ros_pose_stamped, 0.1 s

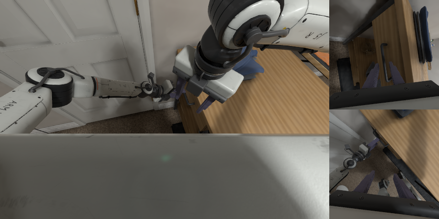R 330 -78 988, 12 4 -99, -59 -80 -10, 69. L 544 -94 723, 35 -71 -61, 14 -60 79, 37. Base. Head 0 63. Camera 133 0 1320, 45 0 -89, 0 -100 0
right_pose: {position: {x: 0.3299, y: -0.0778, z: 0.9880}, orientation: {x: -0.948, y: 0.313, z: -0.049, w: 0.039}}
right_gripper: {position: 0.0690}
left_pose: {position: {x: 0.5445, y: -0.0938, z: 0.7233}, orientation: {x: 0.885, y: 0.143, z: 0.129, w: 0.423}}
left_gripper: {position: 0.0367}
base: {forward: 0.0000, left: 0.0000, turn_left: 0.000}
head: {pan: -0.001, tilt: 1.099}

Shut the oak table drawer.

right_pose: {position: {x: 0.3298, y: -0.0778, z: 0.9879}, orientation: {x: -0.948, y: 0.313, z: -0.050, w: 0.038}}
left_pose: {position: {x: 0.5345, y: -0.0719, z: 0.7404}, orientation: {x: 0.890, y: 0.143, z: 0.127, w: 0.415}}
left_gripper: {position: 0.0437}
base: {forward: 0.0002, left: -0.0002, turn_left: -0.001}
head: {pan: -0.001, tilt: 1.098}
